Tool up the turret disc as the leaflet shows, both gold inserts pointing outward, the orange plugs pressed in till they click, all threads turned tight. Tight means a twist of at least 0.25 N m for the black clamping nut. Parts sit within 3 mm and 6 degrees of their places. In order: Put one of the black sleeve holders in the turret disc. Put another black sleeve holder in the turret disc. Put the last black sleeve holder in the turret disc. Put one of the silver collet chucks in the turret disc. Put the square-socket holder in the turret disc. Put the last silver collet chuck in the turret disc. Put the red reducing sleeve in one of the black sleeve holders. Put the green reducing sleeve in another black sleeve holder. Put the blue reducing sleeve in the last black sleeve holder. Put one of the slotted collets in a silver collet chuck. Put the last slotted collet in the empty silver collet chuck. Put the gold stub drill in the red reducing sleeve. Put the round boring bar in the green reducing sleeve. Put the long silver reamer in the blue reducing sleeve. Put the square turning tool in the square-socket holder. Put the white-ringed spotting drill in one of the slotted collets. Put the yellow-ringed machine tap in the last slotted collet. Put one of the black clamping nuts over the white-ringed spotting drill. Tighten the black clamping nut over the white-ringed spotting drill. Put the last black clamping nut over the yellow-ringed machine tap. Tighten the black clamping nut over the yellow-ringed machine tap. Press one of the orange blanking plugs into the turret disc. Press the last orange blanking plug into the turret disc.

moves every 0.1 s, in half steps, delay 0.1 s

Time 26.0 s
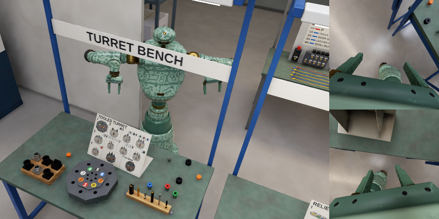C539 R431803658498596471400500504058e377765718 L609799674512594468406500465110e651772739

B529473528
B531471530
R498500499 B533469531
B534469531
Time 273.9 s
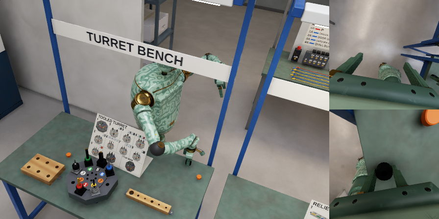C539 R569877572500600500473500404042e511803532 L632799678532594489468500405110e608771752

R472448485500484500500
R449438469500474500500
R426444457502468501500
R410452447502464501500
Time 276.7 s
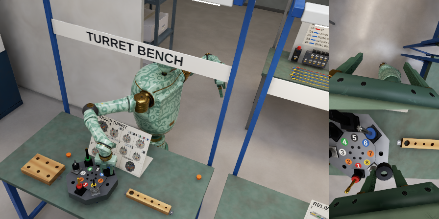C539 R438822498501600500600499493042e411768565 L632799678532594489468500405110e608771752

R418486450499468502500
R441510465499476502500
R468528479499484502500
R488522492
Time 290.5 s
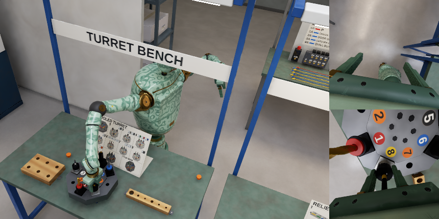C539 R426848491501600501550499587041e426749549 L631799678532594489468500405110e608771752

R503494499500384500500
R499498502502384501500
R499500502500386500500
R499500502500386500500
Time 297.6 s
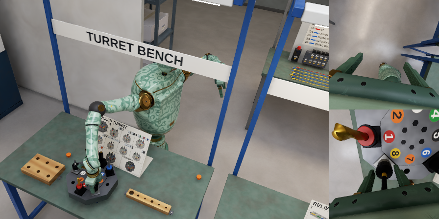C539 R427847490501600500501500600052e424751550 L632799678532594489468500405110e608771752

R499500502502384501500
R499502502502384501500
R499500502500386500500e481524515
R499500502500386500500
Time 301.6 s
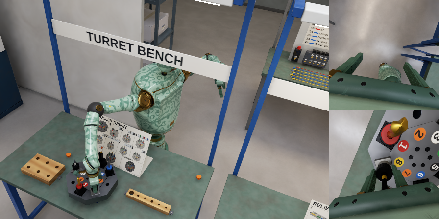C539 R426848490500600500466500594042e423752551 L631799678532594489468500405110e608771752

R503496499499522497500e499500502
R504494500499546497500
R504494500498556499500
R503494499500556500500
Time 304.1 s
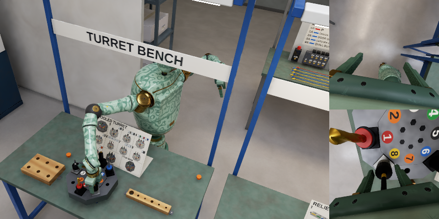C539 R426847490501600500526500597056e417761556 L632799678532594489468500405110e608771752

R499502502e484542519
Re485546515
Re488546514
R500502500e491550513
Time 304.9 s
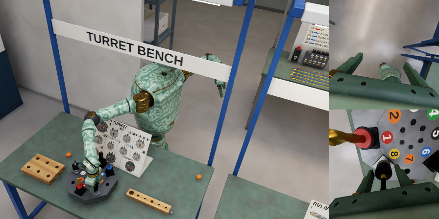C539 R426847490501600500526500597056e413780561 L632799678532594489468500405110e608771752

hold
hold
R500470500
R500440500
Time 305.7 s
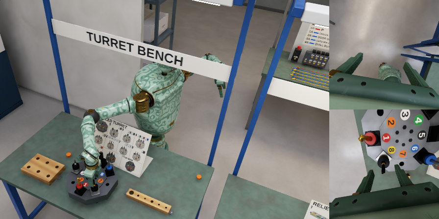C539 R428827491501600499521501598056e412774563 L632799678532594489468500405110e608771752

R580472524502458501500e503494495
R598504528503452499500e506504489
R606520530501448498500e506508488
R607528533501448498500e513510480
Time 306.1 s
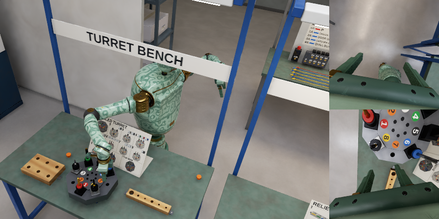C539 R447825496500600500489500599056e413774561 L632799678532594489468500405110e608771752

R607528533501448498500e517510473 Le500502500
R609528534503448499500e519508467
R607526533501448498500e525506461
R605530532501450498500e533508454
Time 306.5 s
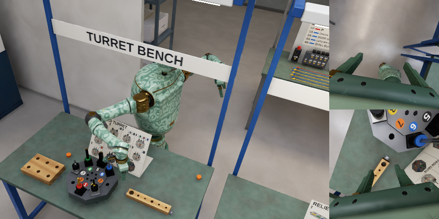C539 R469831503500600500454500589056e417775555 L632799678532594489468500405110e608771752

R607528533501450498500
R607526533501450498500
R607526533501448498500
R604528534501448498500
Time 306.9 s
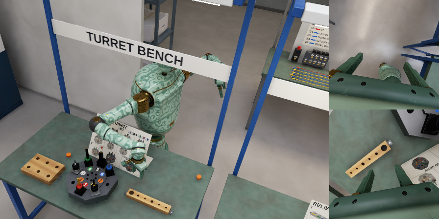C539 R491837510500600500425500566056e426775543 L632799678532594489468500405110e608771752

R605528532501450498500
R605528532501450498500
R605528532500450500500
R605528532500448500500
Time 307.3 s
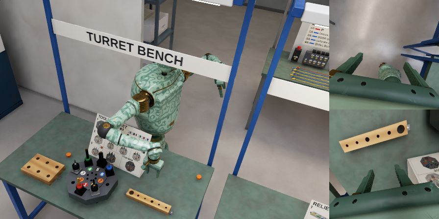C539 R512843516500600501406499535056e443774531 L632799678532594489468500405110e608771752

R604526534501450498500
R603526531499450497500e601498462
R605526532499450497500
R606526530499448497500
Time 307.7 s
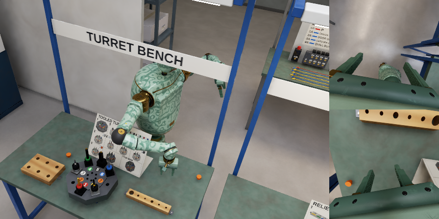C539 R534848523500600500400500499056e464774522 L632799678532594489468500405110e608771752

R605528532501448498500
R603526531500450500500
R603526531500450500500
R605528532499450497500
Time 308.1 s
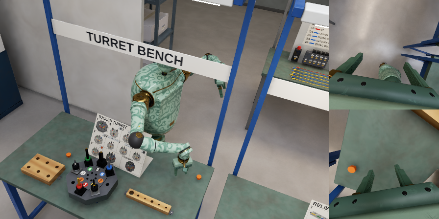C539 R556854530499600501407499463056e487777520 L632799678532594489468500405110e608771752

R605528532499450497500
R603530531499450497500
R595534529499452497500
R580540524498458499500
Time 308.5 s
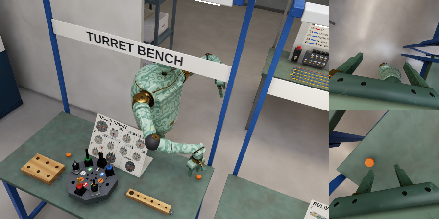C539 R577861536500600501426500433056e508784525 L632799678532594489468500405110e608771752

R555544515498468499500
R529542508501478498500
R510528503501488498500
R503510499
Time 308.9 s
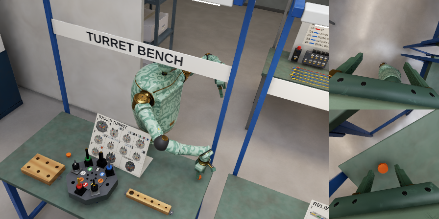C539 R585869539500600501439500421056e516790530 L632799678532594489468500405110e608771752

hold
hold
hold
R496514507498500499494
R494528512
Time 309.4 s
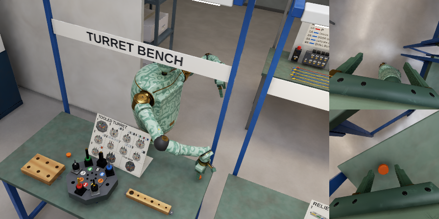C539 R585869539500600500439500421056e516790530 L632799678532594489468500405110e608771752

R494534512
R497528505
R499516502
hold
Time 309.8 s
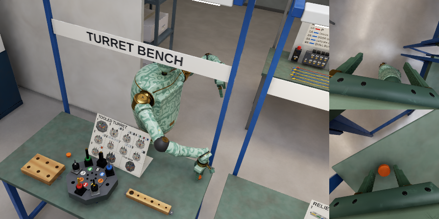C539 R584875541500600500439500421050e517794532 L632799678532594489468500405110e608771752

hold
R499500502500500500460
R498500499500500500460
R498500499500500500460
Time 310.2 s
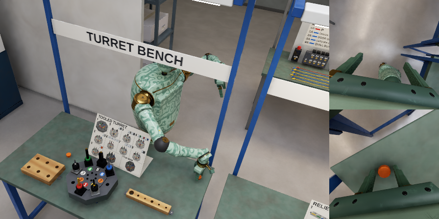C539 R584876541500600500439500421031e517794532 L632799678532594489468500405110e608771752

R500498500501500498490
R499498502500500500490
R500498500500500500490
R500500500
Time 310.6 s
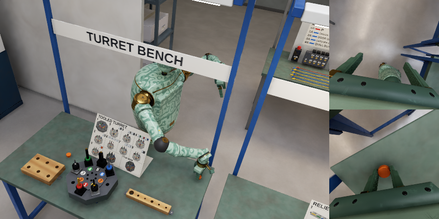C539 R584875541500600500439500421031e517794531 L632799678532594489468500405110e608771752

hold
hold
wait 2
R486474497
R468450492
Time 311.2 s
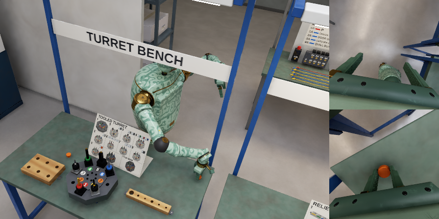C539 R584875541500600500439500421031e515793531 L632799678532594489468500405110e608771752

R437446483e441456462
R410460478e415462460
R392470473
R386476472
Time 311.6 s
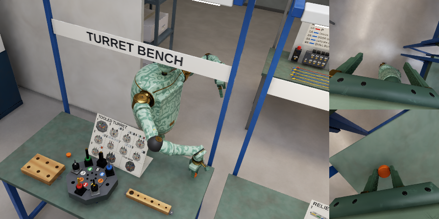C539 R570866537501600500439500421031e499785523 L632799678532594489468500405110e608771752

R386480472
R386482472
R386482472
R386480472
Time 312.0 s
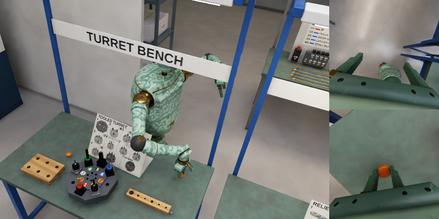C539 R546862531501600500439500421031e475781521 L632799678532594489468500405110e608771752

R386480472
R386480472
R386482472
R384482471
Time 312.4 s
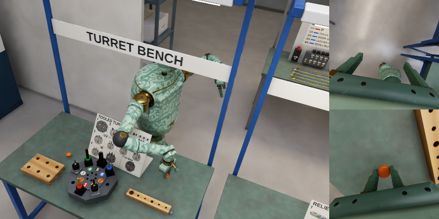C539 R523858525501600500439501421031e451777527 L632799678532594489468500405110e608771752

R384482471
R388480473
R388480473
R387482475e422486568
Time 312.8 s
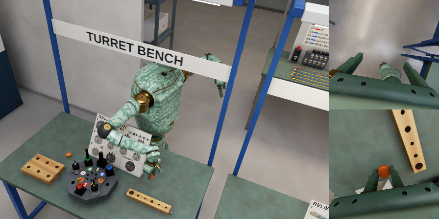C539 R500854520502600500439501421031e431773539 L632799678532594489468500405110e608771752

R388482473e429492571
R388482473e438494572
R386482472e449494568
R386482472501500503500e455494565
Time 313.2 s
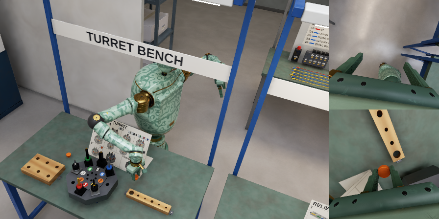C539 R476850514502600500439501421031e417771554 L632799678532594489468500405110e608771752

R386482472
R390484472
R396492475
R404502477e483508532
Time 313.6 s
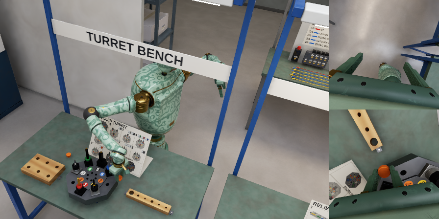C539 R453847508501600500439501421031e411770565 L632799678532594489468500405110e608771752

R431520485e491516518
R463534492e498516504
R488526496e502508496
R499510497e502504496
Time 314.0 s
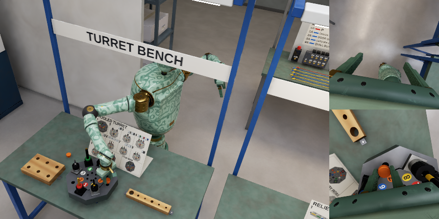C539 R441852505501600500439501421031e410773567 L631799678532594489468500405110e608771752

R500500500e500502500
hold
hold
R501502498
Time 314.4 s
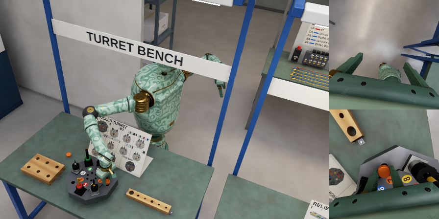C539 R441852505501600500439500421031e410773567 L632799678532594489468500405110e608771752

R501504498498500499500
R501508498
R500512500
R500514500
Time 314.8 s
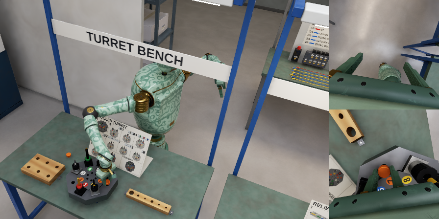C539 R441853505501600499439500421031e410773567 L632799678532594489468500405110e608771752

R500516500
R500516500
R500512500
R500510500
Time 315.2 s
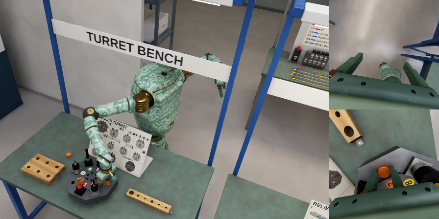C539 R441856505501600499439500421031e411774566 L632799678532594489468500405110e608771752

R500514500
R500514500500500500500
hold
hold
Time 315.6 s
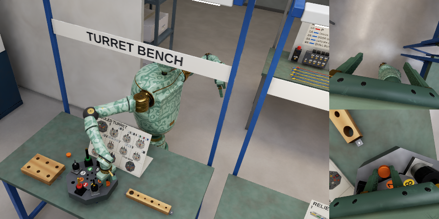C539 R441857505501600499439499421031e411774566 L632799678532594489468500405110e608771752

R500504500
R499496502
R500494500
hold
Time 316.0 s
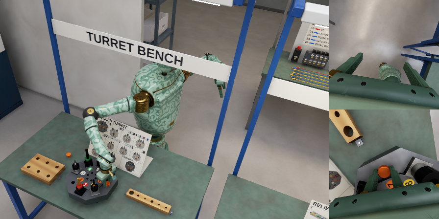C539 R441857505501600499439500421031e411774566 L632799678532594489468500405110e608771752

hold
R501498503
hold
hold
hold
R500498500
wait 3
R499498502500500500519
hold
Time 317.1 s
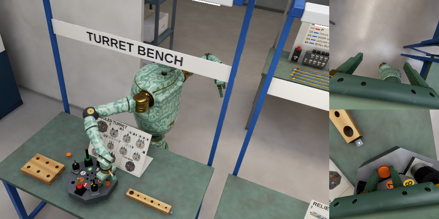C539 R441857505501600499439500421031e411774566 L632799678532594489468500405110e608771752

hold
R500500500
hold
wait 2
R500466500500506500500
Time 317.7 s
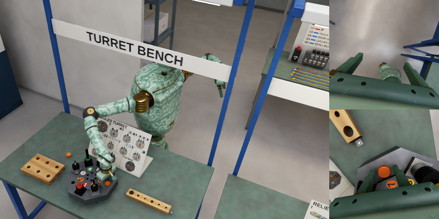C539 R441857505501600499439500421050e411774566 L632799678532594489468500405110e608771752

R500432500500514500500
R499410502500524500500e493466517
R499402502502534501500e497462514
R500400500502538501500e499456511
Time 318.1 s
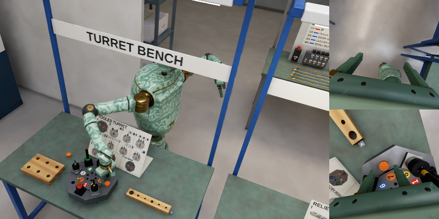C539 R441843505501600498430500429050e410767569 L632799678532594489468500405110e608771752

R500406500502538501500e503452508
R500420500502532501500e503458506
R500438500502524501500e504472502
R500464500500514500500e502484501
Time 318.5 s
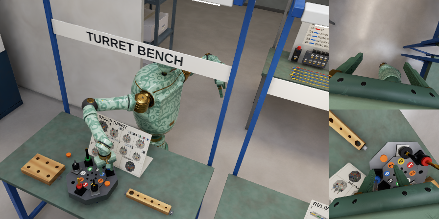C539 R441825505500600499415500448050e410759570 L632799678532594489468500405110e608771752

hold
hold
hold
hold
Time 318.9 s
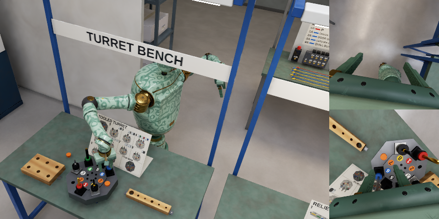C539 R441822505500600500413500452050e410758571 L632799678532594489468500405110e608771752

B495498493
B487494482
B477490469
B468487458
